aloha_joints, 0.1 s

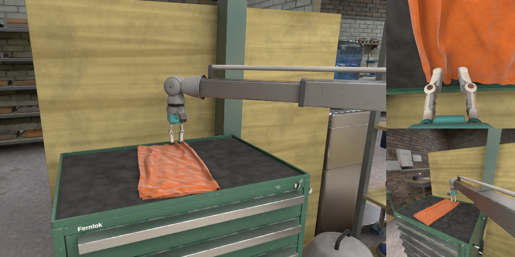R joints -33 292 294 0 -90 46, 943 584 1000, 1 0 -100, 22 98 0, 22. Torso joints 695. Camera 56 1113 1306, 80 -55 -25, -56 -83 0
[-0.580, 0.292, 0.294, -0.005, -1.564, 0.803, 0.32, 0.695]

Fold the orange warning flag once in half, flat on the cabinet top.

[-0.580, 0.292, 0.294, -0.005, -1.564, 0.803, 0.32, 0.702]
